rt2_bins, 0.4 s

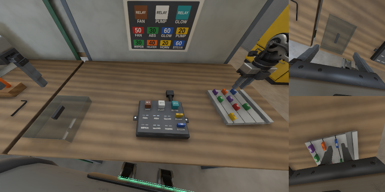R 548 -413 73, -1 1 -100, 18 -98 -1, 29. L 270 411 224, 0 0 -100, 26 -97 0, 110. Base. Head 9 50. Camera 117 12 418, 64 10 -76, 16 -99 0

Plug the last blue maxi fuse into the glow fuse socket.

0 128 128 119 127 127 127 188 128 128 128 128 128 128 0 128 128 128 128 128
